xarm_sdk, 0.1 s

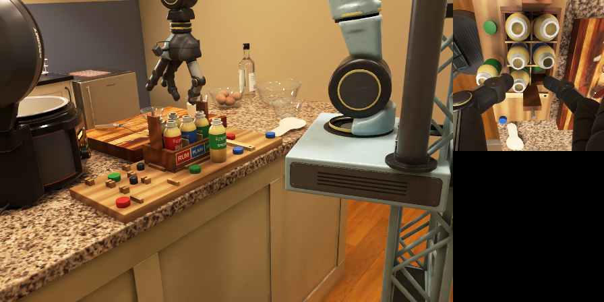R 553 -28 222, 5 -1 -100, 95 -32 5, 44, tips 0 -35 176, 30 123 159, 0 33 178, -30 124 157. Camera -44 982 470, 40 -85 -34, -91 -41 -5
arm.set_servo_cartesian([553.4, -28.2, 221.7, 177.0, -0.3, 71.4])
arm.set_gripper_position(246)
arm.move_thumb(0.0, -34.7, 175.5)
arm.move_index(30.3, 122.7, 158.8)
arm.move_middle(0.0, 32.7, 178.1)
arm.move_ring(-30.3, 124.2, 156.8)

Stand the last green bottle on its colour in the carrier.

arm.set_servo_cartesian([527.8, -29.2, 224.6, 177.7, -0.1, 55.4])
arm.set_gripper_position(245)
arm.move_thumb(0.0, -34.9, 175.5)
arm.move_index(30.3, 125.2, 156.4)
arm.move_middle(0.0, 33.4, 178.0)
arm.move_ring(-30.3, 124.1, 156.8)
